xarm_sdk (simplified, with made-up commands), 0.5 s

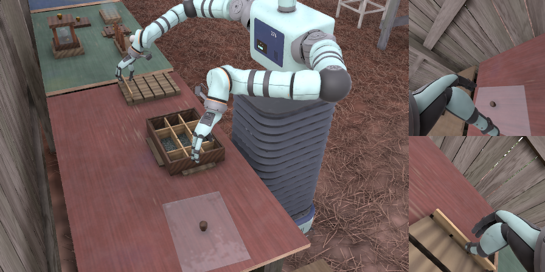R 535 -440 80, 3 0 -100, 100 -7 3, 21, tips 13 22 104, 17 56 105, 4 56 105. L 535 324 233, 0 0 -100, -81 -58 0, 81, tips 13 10 103, 18 -89 104, 3 -90 105. Base. Camera 912 1065 922, -36 -70 -61, -89 46 0
right.set_servo_cartesian([534.8, -439.5, 79.6, 178.1, 0.1, 85.7])
right.set_gripper_position(220)
right.move_thumb(13.1, 22.4, 104.5)
right.move_index(17.4, 56.0, 105.0)
right.move_middle(3.7, 55.8, 105.4)
left.set_servo_cartesian([535.0, 324.4, 232.9, -179.9, 0.1, -54.5])
left.set_gripper_position(850)
left.move_thumb(12.7, 10.3, 103.3)
left.move_index(17.8, -89.0, 104.3)
left.move_middle(3.4, -89.5, 105.2)
base.move(0.0, 0.0, 0.0)

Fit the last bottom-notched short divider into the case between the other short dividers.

right.set_servo_cartesian([533.9, -437.8, 68.1, 178.1, 0.1, 85.7])
right.set_gripper_position(112)
right.move_thumb(13.1, 28.4, 104.5)
right.move_index(17.4, 52.0, 105.0)
right.move_middle(3.7, 50.7, 105.4)
left.set_servo_cartesian([535.1, 324.4, 232.8, -179.9, 0.1, -54.5])
